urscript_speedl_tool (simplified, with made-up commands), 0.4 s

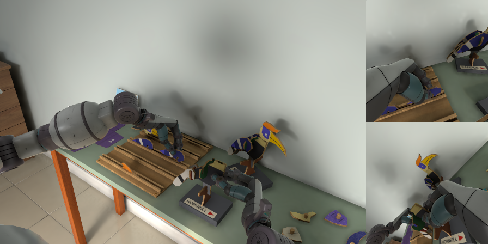R 115 559 639, -75 1 67, 66 14 74, 1, tips 22 44 153, 34 64 155, 9 68 154. L -23 635 875, 33 92 -20, -59 4 -81, 1, tips 22 -47 153, 34 -68 155, 9 -68 154. Base. Camera 697, 1 51 86, 100 -1 0

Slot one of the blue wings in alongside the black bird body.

right: speedl(in_tool([0.000, 0.000, 0.000, 0.00, 0.00, 0.00]), a=5)
right: rq_move(255)
right: set_thumb([0.000, 0.000, 0.000])
right: set_index([0.000, 0.000, 0.000])
right: set_middle([0.000, 0.000, 0.000])
left: speedl(in_tool([0.032, -0.003, -0.077, 0.00, 0.00, 0.00]), a=5)
left: rq_move(255)
left: set_thumb([0.000, 0.000, 0.000])
left: set_index([0.000, 0.000, 0.000])
left: set_middle([0.000, 0.000, 0.000])
set_base([0.000, 0.000, 0.000])
